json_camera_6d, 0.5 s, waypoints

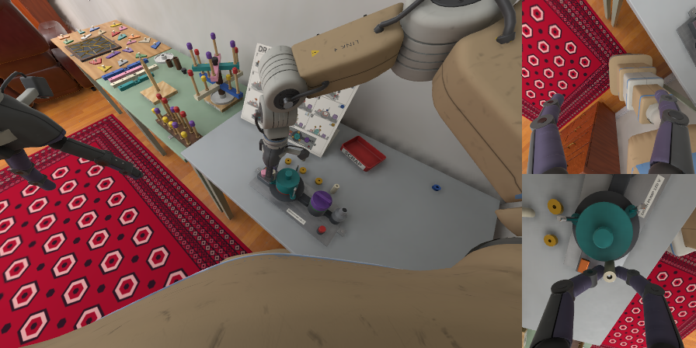R 37 -4 550, 2 52 85, -36 80 -48, 10, tips 0 -13 146, 0 14 146. L -300 8 306, 2 54 84, 99 -13 6, 126, tips 0 75 146, 0 -74 147. Base. Camera 566, -2 -53 -84
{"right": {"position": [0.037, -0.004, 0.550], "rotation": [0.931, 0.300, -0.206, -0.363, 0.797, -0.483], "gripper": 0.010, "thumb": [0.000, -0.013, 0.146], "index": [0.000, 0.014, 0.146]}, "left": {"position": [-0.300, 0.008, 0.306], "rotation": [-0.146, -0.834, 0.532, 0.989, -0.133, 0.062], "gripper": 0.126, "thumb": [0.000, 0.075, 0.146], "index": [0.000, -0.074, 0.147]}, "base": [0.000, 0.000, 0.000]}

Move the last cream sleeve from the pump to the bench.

{"right": {"position": [0.036, -0.019, 0.503], "rotation": [0.971, 0.190, -0.145, -0.238, 0.828, -0.508], "gripper": 0.000, "thumb": [0.000, 0.000, 0.140], "index": [0.000, -0.005, 0.138]}, "left": {"position": [-0.300, 0.008, 0.306], "rotation": [-0.146, -0.834, 0.531, 0.989, -0.135, 0.060], "gripper": 0.126, "thumb": [0.000, 0.075, 0.146], "index": [0.000, -0.074, 0.147]}, "base": [0.000, 0.000, 0.000]}
